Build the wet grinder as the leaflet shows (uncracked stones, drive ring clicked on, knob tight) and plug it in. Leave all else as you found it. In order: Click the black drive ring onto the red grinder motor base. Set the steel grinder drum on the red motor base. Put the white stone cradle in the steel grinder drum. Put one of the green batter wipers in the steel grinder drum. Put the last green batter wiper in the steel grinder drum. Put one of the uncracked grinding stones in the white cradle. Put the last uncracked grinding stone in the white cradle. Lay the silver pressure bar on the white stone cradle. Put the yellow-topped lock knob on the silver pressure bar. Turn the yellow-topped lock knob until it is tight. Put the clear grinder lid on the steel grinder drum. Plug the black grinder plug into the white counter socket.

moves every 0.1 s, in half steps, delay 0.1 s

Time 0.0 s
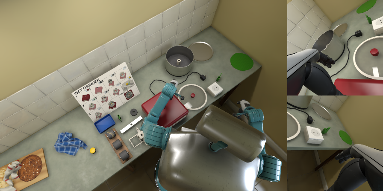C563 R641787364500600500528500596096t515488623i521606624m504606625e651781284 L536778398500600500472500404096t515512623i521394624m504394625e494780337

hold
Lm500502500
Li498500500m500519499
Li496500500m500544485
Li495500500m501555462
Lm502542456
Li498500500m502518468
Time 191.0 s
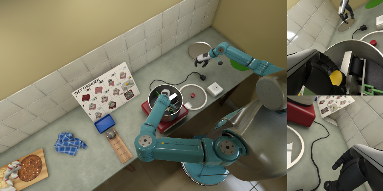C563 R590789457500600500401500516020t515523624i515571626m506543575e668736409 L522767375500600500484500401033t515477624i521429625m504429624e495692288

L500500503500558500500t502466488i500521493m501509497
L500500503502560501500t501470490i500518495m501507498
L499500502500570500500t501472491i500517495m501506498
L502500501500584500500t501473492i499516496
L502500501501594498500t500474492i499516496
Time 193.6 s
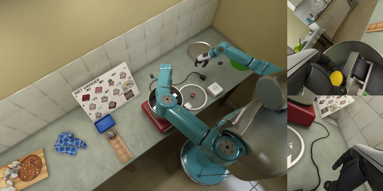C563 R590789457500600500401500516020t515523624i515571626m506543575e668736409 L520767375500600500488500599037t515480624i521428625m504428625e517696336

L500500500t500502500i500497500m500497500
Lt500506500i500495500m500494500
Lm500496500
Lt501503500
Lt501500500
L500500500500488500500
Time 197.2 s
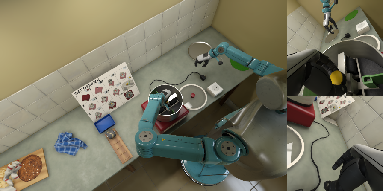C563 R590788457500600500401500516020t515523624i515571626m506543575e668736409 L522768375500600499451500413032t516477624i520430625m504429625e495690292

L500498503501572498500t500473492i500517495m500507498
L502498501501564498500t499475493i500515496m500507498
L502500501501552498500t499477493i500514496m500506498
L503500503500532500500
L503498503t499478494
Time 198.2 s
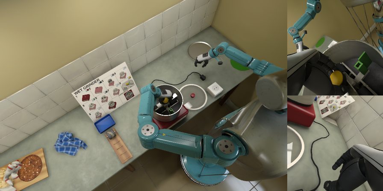C563 R590789457500600500401500516020t515523624i515571626m506543575e668736409 L521767375500600500409500459033t517478624i521430625m504429625e498697301

L502500501501550498500
L502498501500558500500
L502498501500552500500t498472491e518498551
L502498501500542500500
L502498501500526500500t496472491m501507497
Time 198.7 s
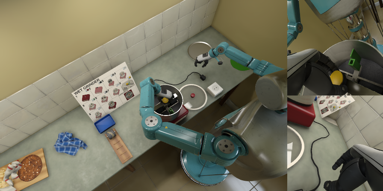C563 R590789457500600500401500516020t515523624i515571626m506543575e668736409 L521767375501600500400501501033t518478624i521429625m503430625e501699311

hold
hold
L503498500500522500500
L501500498500540500500t494471491i500518495
L500500500500552500500
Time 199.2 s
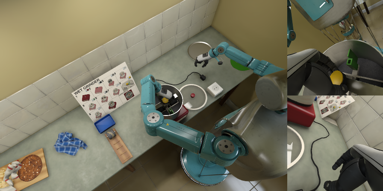C563 R590789457500600500401500516020t515523624i515571626m506543575e668736409 L521768375500600500402500517033t518478624i520429625m504430625e503699316

L500498500500558500500
L500498500500554500500
L501500498500542500500t491472491e519492534
L500500497499524502500
L498498496499510502500
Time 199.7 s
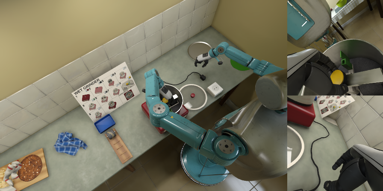C563 R590789457500600500401500516020t515523624i515571626m506543575e668736409 L521768375501600500416500555033t520478624i520428625m503431624e509699326

hold
L498500496500504500500t489472490
hold
hold
L501498498500522500500
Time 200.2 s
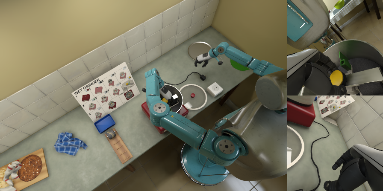C563 R590789457500600500401500516020t515523624i515571626m506543575e668736409 L521768375500600500417500556033t514478624i520429625m503430624e510698327

L501498498500542500500
L500500500500554500500
L498500499500558500500
L498498499500552500500t496472491i501520494
L497498497499540502500
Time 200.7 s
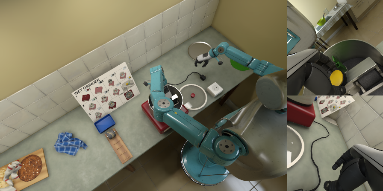C563 R590789457500600500401500516020t515523624i515571626m506543575e668736409 L521768375501600500445501584033t514477624i520428625m503430624e514698332

L497500497500524503500
hold
L497498497500506500500
hold
hold
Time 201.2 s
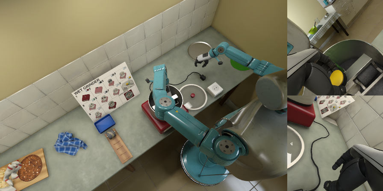C563 R590789457500600500401500516020t515523624i515571626m506543575e668736409 L521767375501600500457500590033t514477624i521428625m503430624e516698334

hold
hold
Lt496479494i500514496m501505498
Lt498493499i500505499m500502500
Lt500501500i500499500m500499500
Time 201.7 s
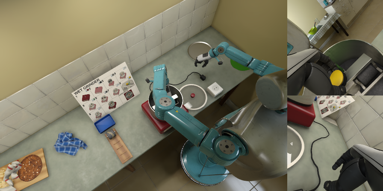C563 R590789457500600500401500516020t515523624i515571626m506543575e668736409 L521768375501600500457500590033t514478624i521428625m504430624e516698334

Lt500501500i500499500m500499500
L497500497t500501500i500498500m500498500
Lt500501500i500498500m500498500
Lt500505500i500495500m500494500
Lt501506499m500494500
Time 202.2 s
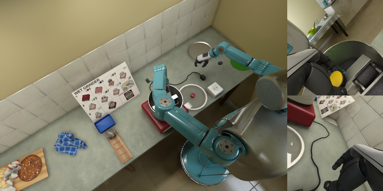C563 R590789457500600500401500516020t515523624i515571626m506543575e668736409 L520767375500600500458500591039t514481624i521425625m503427625e516698334

Lt501504500m501496500
Lt501501500
L502500501500496500500
L502500501500478500500e495496493
L501500498500456500500
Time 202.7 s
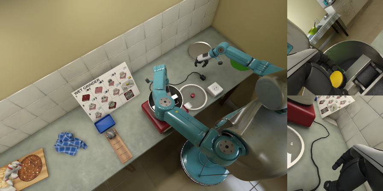C563 R590789457500600500401500516020t515523624i515571626m506543575e668736409 L521767375500600500455500590048t515485624i521422625m504422625e516698334

L501500498500432500500
L501502498500414500500
L500500500500404500500e457502439
L502498501501402498500
L503500500501400498500
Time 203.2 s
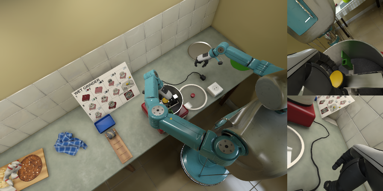C563 R590789457500600500401500516020t515523624i515571626m506543575e668736409 L521767375500600499407500537048t515485624i521422625m504422625e508699324

L503500500501400498500e457492411
L502498501501400498500
L502500501500400500500
L502500501500402500500
L502500501502404501500e484464438
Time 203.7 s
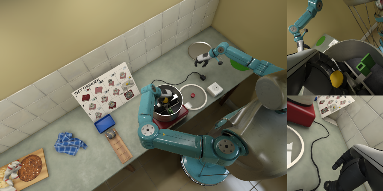C563 R590789457500600500401500516020t515523624i515571626m506543575e668736409 L521768375500600499415499447048t515485624i521422625m504422625e498697301

L502500501503420500500e489454463
L502498501503436500500
L502500501501444498500
L503500500501450498500e499494489
L501500498501458498500t500498500i500502500m500501500
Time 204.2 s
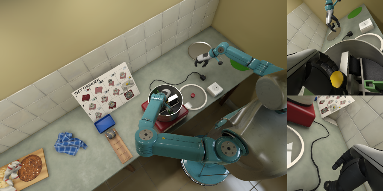C563 R590789457500600500401500516020t515523624i515571626m506543575e668736409 L522768376500600500465500406048t515485624i521422625m504422625e495687292

L499498502501474498500t500492500i500507500m500507500
L499498502500490500500t500495500i500505500m500505500
Lt501488498i500507499
Lt502476494i499513497m500505498
Lt504464488i499520494m500509497
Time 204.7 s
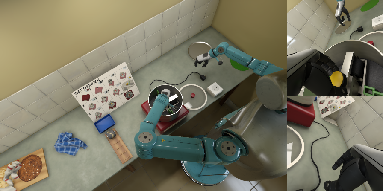C563 R590789457500600500401500516020t515523624i515571626m506543575e668736409 L522767376500600500480500402036t515480624i521429625m504427625e495689290

L500500503i499520494
L500500503500514500500t504464487i499523493m500511497
L500500503500532500500
L500500503500546500500m501511497
L502500501500552500500t501465487e502522510
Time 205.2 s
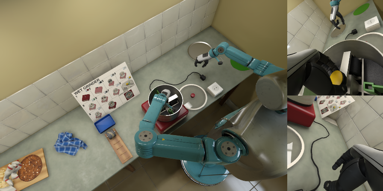C563 R590789457500600500401500516020t515523624i515571626m506543575e668736409 L521768375500600500466500406032t519477624i521429625m503430624e495687291

L502500501500556500500t497467488i500522493m501509497
L506500499501560498500t493468489i500521494m501507498
L506500499501556498500t490471490i501520494m501506498
L503500500500546500500t488473491m501505499
L504500498500532500500t485475492i501519495
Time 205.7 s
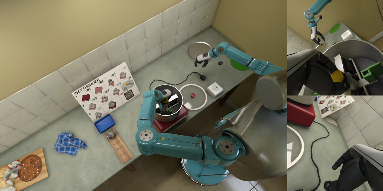C563 R590789457500600500401500516020t515523624i515571626m506543575e668736409 L521767375501600500427501432030t526476624i519429625m503431624e496694294

Lt484476492i500517496
Lt483477492i500515496
Lt485479493i500511497
Lt486481494i500510497m501506498
L495498509502498501500t486482494
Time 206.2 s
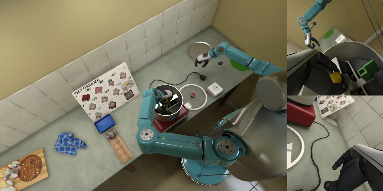C563 R590788457500600500401500516020t515523624i515571626m506543575e668736409 L522768374501600500420501439029t521475624i521432625m503429625e497695296

L495500509502492501500t490483495i500509498
L495500509502492501500t494492498i500504499m501503499
Lt501500500i500499500m499500500
Lm500499500
Lt500501500i500498500m500498500
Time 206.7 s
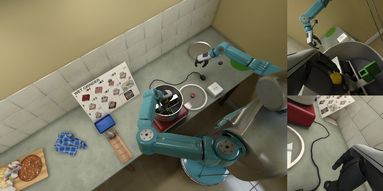C563 R590788457500600500401500516020t515523624i515571626m506543575e668736409 L522768375501600500423501436032t523478624i521432625m504429625e496695295

Lt498501500i500498500m500497500
Lt497502500i500496500m500496500
Lt494507500i500492500m500494500
Lt491507500m500496500
Lt490507500
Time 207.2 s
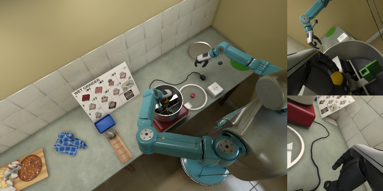C563 R590789457500600500401500516020t515523624i515571626m506543575e668736409 L522768375501600500423501436043t521483624i521425625m504423625e496695296

Lt495502500
Lt499499500
Lt501498500
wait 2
L500468500
L505438504500498500500t500503500i500497500m500497500e495464493
L527428517500488500500i500496500m500496500
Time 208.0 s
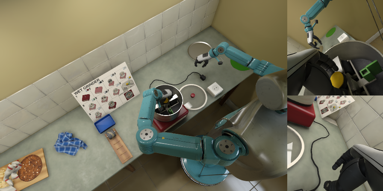C563 R590789457500600500401500516020t515523624i515571626m506543575e668736409 L522765375501600500423501436048t515485624i521422625m504422625e496694295

L553436533499476502500t500503500
L573452547500468500500
L584466553500466500500e513454557
L588482554498464499500e520452568
L589494555498462499500
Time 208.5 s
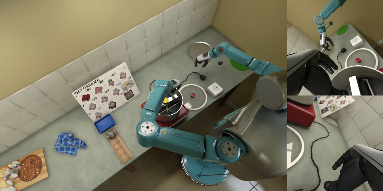C563 R590789457500600500401500516020t515523624i515571626m506543575e668736409 L536750385500600500439500421054t515488624i521418625m504418625e497682302

L589510555501462498500
L586530552501460498500
L573554544501458498500
L558574537501456498500
L543590527503458500500
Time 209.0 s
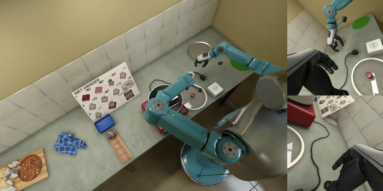C563 R590789457500600500401500516020t515523624i515571626m506543575e668735409 L559755398500600499470499405055t515488624i521418625m504418625e507681324

L530600520502462501500e539594537
L525606517500462500500e544592531
L523608516500462500500e551594523
L524604515500464500500e559590520
L524600512500466500500e563582515
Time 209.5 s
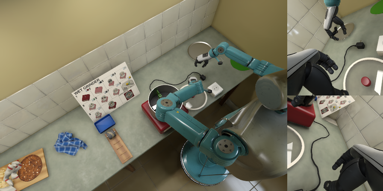C563 R590789457500600500401500516020t515523624i515571626m506543575e668736409 L569781404501600500505500400055t515488624i521418625m504418625e519706334

L518584510500470500500e556566510
L511562506500478503500
L504534501500488503500
L501512498500496500500
hold
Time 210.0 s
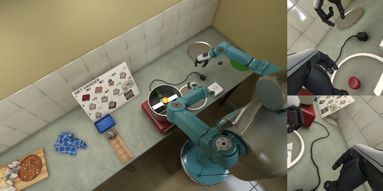C563 R590789457500600500401500516020t515523624i515571626m506543575e668736409 L573800407500600500527500404055t515488624i521418625m504418625e531720337

hold
hold
hold
L497502500
hold
hold
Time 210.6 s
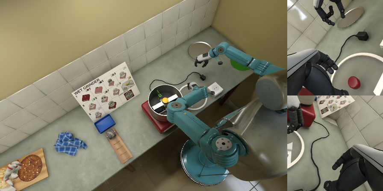C563 R590789457500600500401500516020t515523624i515571626m506543575e668736409 L573800407500600500527500404055t515488624i521418625m504418625e531721337

hold
L512522502
L523544503
L523550503
L514542501
L507538501
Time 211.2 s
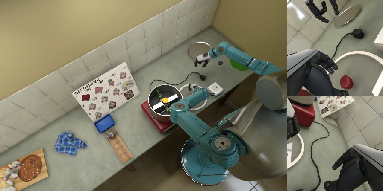C563 R590789457500600500401500516020t515523624i515571626m506543575e668736409 L576807407500600500527500404055t515488624i521418625m504418625e537725337

L502534501e519512502
L500520500
hold
hold
Lt500496500i500503500m500502500
Lt500494500i500505500m500505500
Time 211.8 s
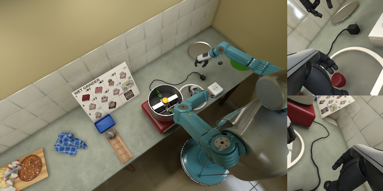C563 R590789457500600500401500516020t515523624i515571626m506543575e668736409 L577814408500600500527500404055t515488624i521418625m504418625e541728337

hold
Lt500496500i500504500m500505500
Lt500496500i500504500m500505500
hold
Lt500496500i500504500m500504500
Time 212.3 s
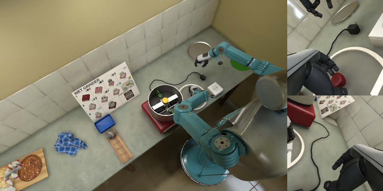C563 R590789457500600500401500516020t515523624i515571626m506543575e668736409 L577814408500600500527500404042t515482624i521424625m504425625e541728337

Lt500496500m500504500
Lt500496500i500503500m500504500
Lt500496500i500503500m500504500
Lt500496500m500504500
Lt500496500i500503500m500504500
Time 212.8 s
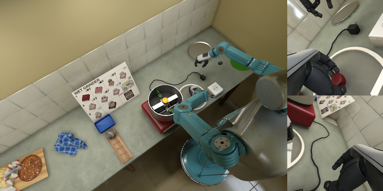C563 R590789457500600500401500516020t515523624i515571626m506543575e668736409 L577814408500600500527500404031t515476624i521429625m504431625e541728337

Lt500496500i500503501m500504500
Lt500501500m500499500
Li500504500m500499500
Li500506500
Lt500494499i500503499m500502500
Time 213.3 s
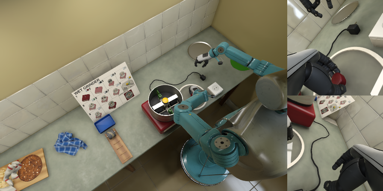C563 R590789457500600500401500516020t515523624i515571626m506543575e668736409 L577814408500600500527500404027t515476625i521433626m504432625e541728337

Lt501488497i499506498m501504499
Lt501487497
Lt501488497i500507498m500503499
L500496500t501487497i500508498m500504499
L500472500
L500444503
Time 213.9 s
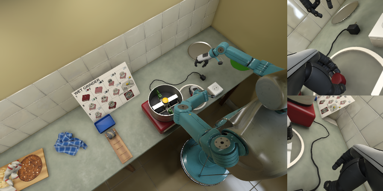C563 R590789457500600500401500516020t515523624i515571626m506543575e668736409 L577813407500600500527500404024t515473624i522434625m504434625e541728337

L499434502t501486496i499509497m500505498
L500440500t501487497
L500462500t501485496i499510497
Lt501483495i499511497m500506498
Lt502482495
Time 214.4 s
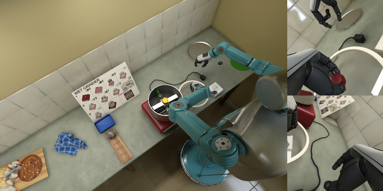C563 R590789457500600500401500516020t515523624i515571626m506543575e668736409 L577800407500600500527500404023t515473624i521435625m504434625e534722338

hold
Lm501506498
hold
L500482500e495486506
L500454500e484470507
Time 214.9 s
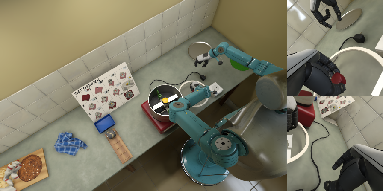C563 R590789457500600500401500516020t515523624i515571626m506543575e668736409 L577800408500600500527500404023t515473624i521434625m504434625e534722338

L500426500e475458508
L500406500e472450508
L500396500e472444508
L500392500e475442508
L500394500e480440509
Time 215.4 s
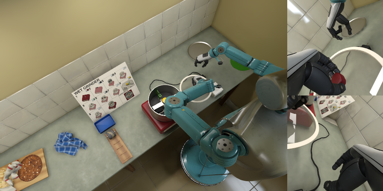C563 R590789457500600500401500516020t515523624i515571626m506543575e668736409 L577777408500600500527500404023t515473624i521434625m504434625e528711340

L500394500e484440507
L493396496e479438501
L479398488
L458414476
L435438463
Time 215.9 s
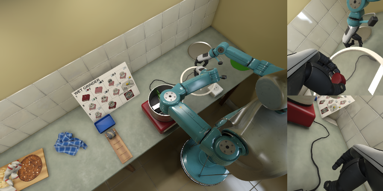C563 R590789457500600500401500516020t515523624i515571626m506543575e668736409 L574749406500600500527500404023t515473624i521434625m504434625e521695340

L419464454
L412482449e435484419
L409496447e441486414
L409500447e446492407
L409506447e455496407
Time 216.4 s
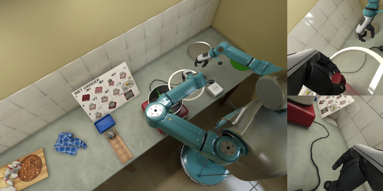C563 R590789457500600500401500516020t515523624i515571626m506543575e668735409 L551743393500600500527500404023t515473624i521434625m504434625e505689321

L409510447e463498403
L411518448t500483495e472502405
L412526449e479506405
L424536457e488510423
L444536467
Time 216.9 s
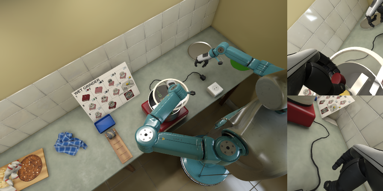C563 R590789457500600500401500516020t515523624i515571626m506543575e668736409 L527748379500600500527500404023t514473624i521434625m504434625e496689295

L468528482
L488512493
hold
hold
hold
hold
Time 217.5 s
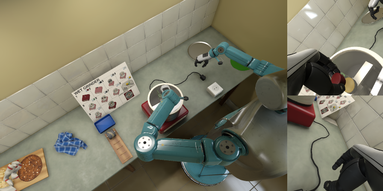C563 R590789457500600500401500516020t515523624i515571626m506543575e668736409 L521753375500600500527500404023t514473624i521434625m504434625e495691287

L502498501
hold
hold
hold
L502502501502500504500t502483495m500507497
L503506503
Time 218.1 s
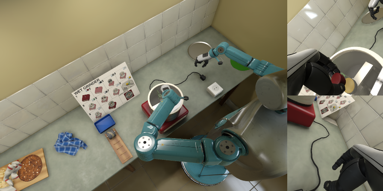C563 R590789457500600500401500516020t515523624i515571626m506543575e668736409 L521752376500600500527500404023t514473624i521434625m504434625e495691288

L503510500500500503500
L500514500
L500518500
L500516500
L500508500
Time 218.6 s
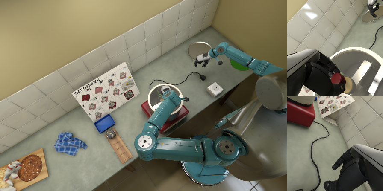C563 R590789457500600500401500516020t515523624i515571626m506543575e668736409 L522756376498600501527501404023t515473624i521434625m503434625e495693289

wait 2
L500500500
L500502500t501487497i500509498m500505499
Lt500496499i500503499m500502499
Lt500501500i500499500m500499500
Lt500501500i500499500m500499500
Lt500502500i500498500m500498500
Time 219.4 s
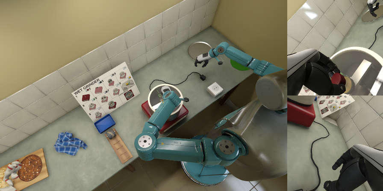C563 R590789457500600500401500516020t515523624i515571626m506543575e668736409 L522757376498600501527501404026t515475624i521433625m503433625e495693289

L500502497t500502500i500498500m500497500
Lt500505500i500494500m500494500
Lt500507500i500492500m501492500
Li500493500
Lt501504500
Li500499500
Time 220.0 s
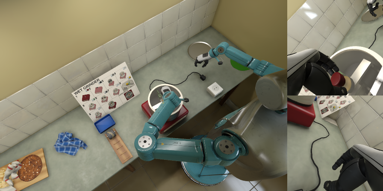C563 R590789457500600500401500516020t515523624i515571626m506543575e668736409 L522757376498600501527501404042t514481624i521424625m504424625e495694288

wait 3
Rt500499500i500502500
Rt500491501i500510501m500500508
Rt500479502i500522501m498513533
Rt500471499i504527499m497542547
Rt501474497i504520498m497555540
Ri505514498m500545518
